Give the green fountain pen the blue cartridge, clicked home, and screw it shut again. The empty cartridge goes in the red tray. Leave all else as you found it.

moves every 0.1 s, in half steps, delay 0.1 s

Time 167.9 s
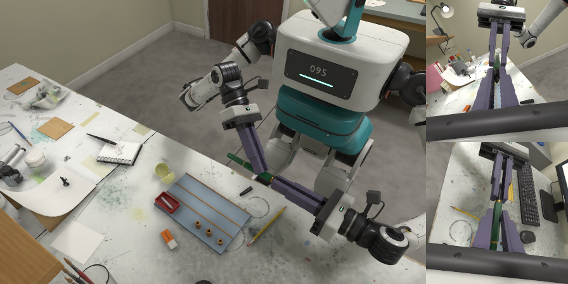C546 R528652372532561428445450433016e479664466 L534653366423501564559537571011e650672357

L500498500409500574500
L500500500410500572500
R500500500 L498500500418500566500
L500500498432502557500
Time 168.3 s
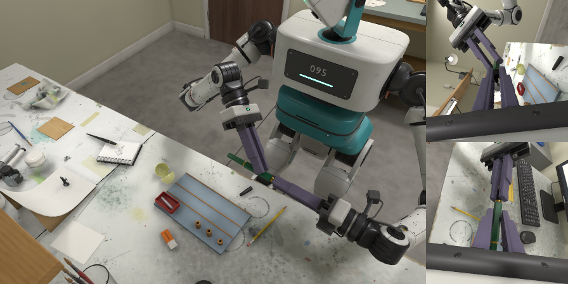C546 R528652372532561428445450433016e479664466 L535653366423501563519596521011e645678362

L503500497461500534500
L505500495487498511500
hold
L503500495
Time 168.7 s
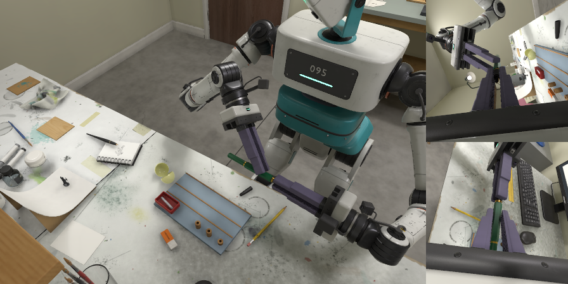C546 R528652372532561428445450433016e479664466 L535653366423501563492599489011e643681364

hold
hold
L499500498
L496500501500500500510
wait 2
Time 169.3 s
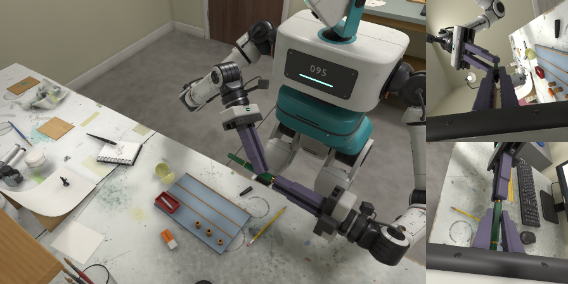C546 R528652372532561428445450433016e479664466 L535653366423501564491599488011e642681364

hold
L500500500507500496500
L498500501533500473500
L498500501562500449500
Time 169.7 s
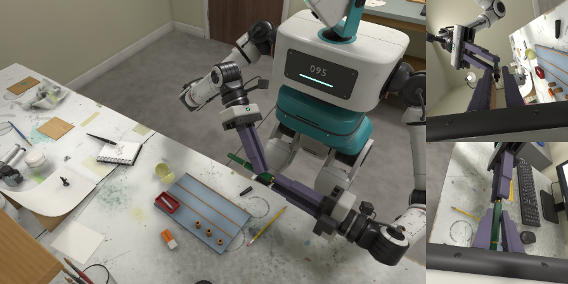C546 R528652372532561428445450433016e479664466 L534653366423500564493599491021e642681364

L500498502580498435500
L500500500588498429500
L500500500590500430500
L500500500590500430500e524468477
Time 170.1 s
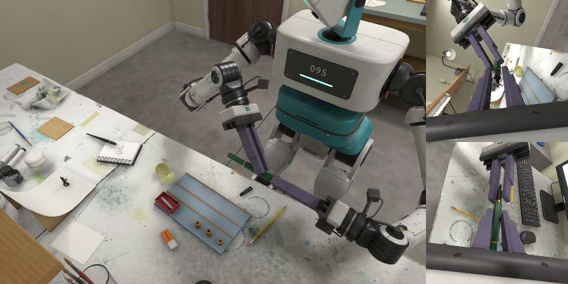C546 R528652372532561428445450433016e479664466 L534653366423501563537582544021e647677360

L500500500590500428500
L500500500590498428500
L500500500590498428500
L502500500590500428500
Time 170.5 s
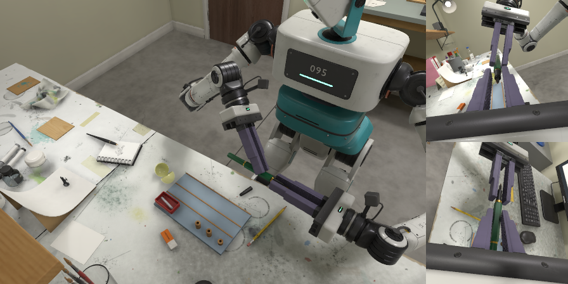C546 R528652372532561428445450433016e479664467 L534653366423501563563495577021e653668354

L500500498590500428500
L500500498590498430500
L500500500590498430500
L500500500590500428500
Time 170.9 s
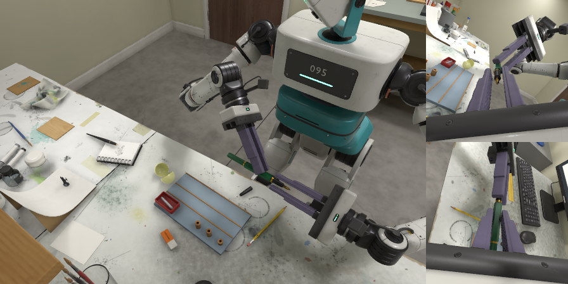C546 R528652372532561428445450433016e479664467 L534653366423500564537419546021e656661351

L500500500590500428500
L500500500588498427500
L500500500588498427500
L502500500590500428500
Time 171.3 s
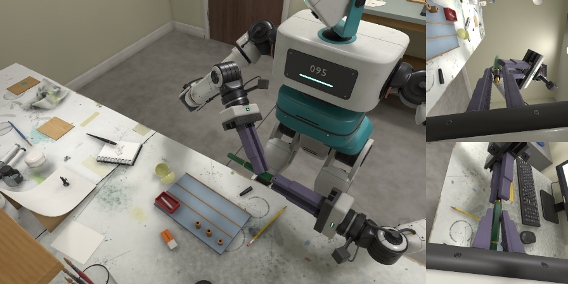C546 R528652372532561428445450433016e479664467 L534653366423501563483403480021e657654347

L500500500590500428500
L500500500590500428500
L500500500590498428500
L500500500588498427500
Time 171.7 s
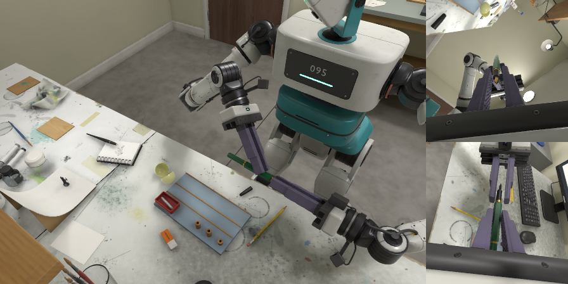C546 R528652372532561428445450433016e479664467 L534653366423501564444450433021e658649346

L500500500588500429500
L500500500590500430500
L500500500590500428500
L500500500590500428500e500470492
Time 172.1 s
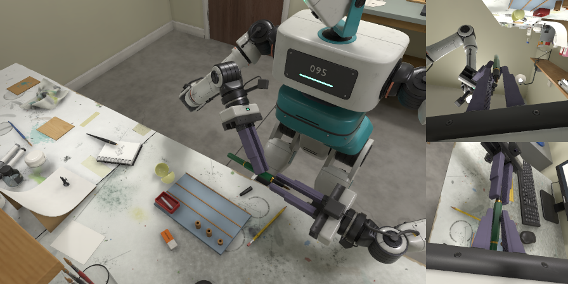C546 R528652372532561428445450433016e479664467 L534653366423501563441536428021e658644344

L500500500590500428500
L500500500588500429500
L500500500580500435500
L500500500567498445479
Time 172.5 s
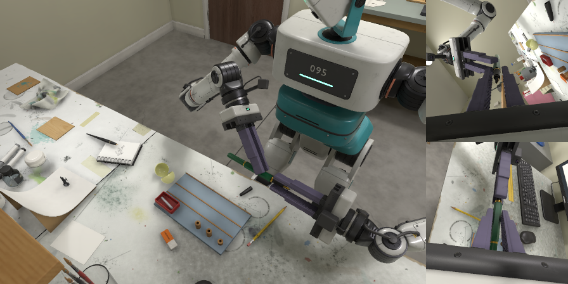C546 R528652372532561428445450433016e479664466 L534653366423501564487598483021e657637342

L500500500541498467500
L500500500515500489500
hold
L500500500500500500500
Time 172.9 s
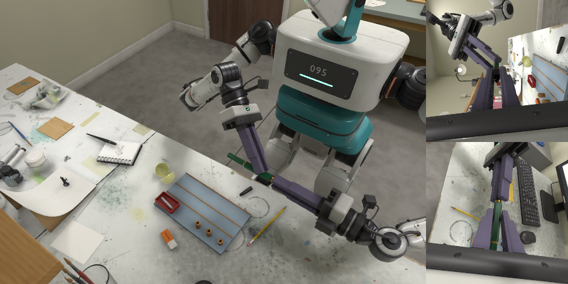C546 R528652372532561428445450433016e479664466 L534653366422501563508599509012e657635341

hold
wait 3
L500500500467502527500
L500500500433502553500
L500500500418500566500
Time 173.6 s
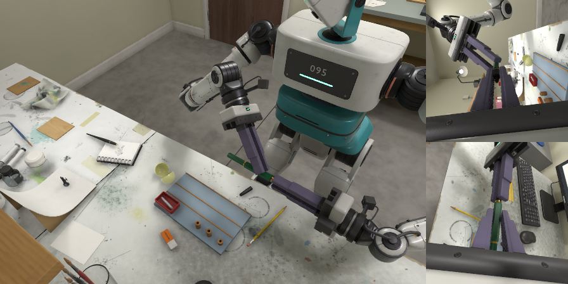C546 R528652372532561428445450433016e479664466 L534653366423501564500600498012e657636342

L502500500413500569500
L500500500412500571500
L500502500410502572500
L500502500410500572500
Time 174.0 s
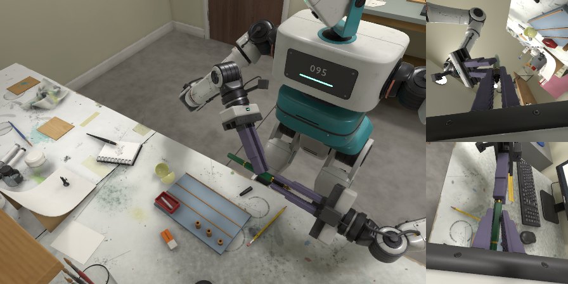C546 R528652372532561428445450433016e479664467 L534653366423501563452565441012e658641343

L500500500410500572500e502518507
L500500500410500572500
L498502500410500572500
L499502498410500572500
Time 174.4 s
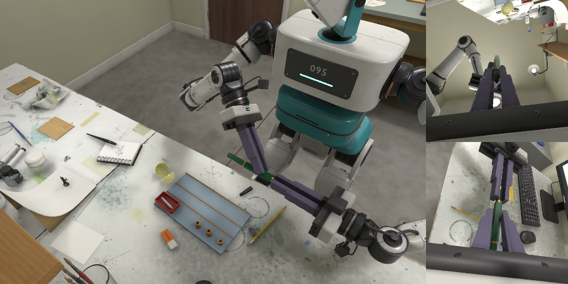C546 R528652372532562428445450433016e479663466 L534653366423501564439471427012e658648345

L499500498410500572500
L500500498412498573500
L499500498412498573500
R501500502500500498500 L499500498410500572500
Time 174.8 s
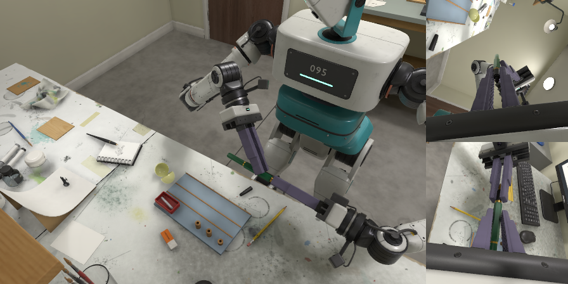C546 R528652372532561428445450433016e479663466 L534653366423501564469412464012e657653347

L498500500410500572500
L499500498412498573500
L499498498412500573500
L499498498410500572500
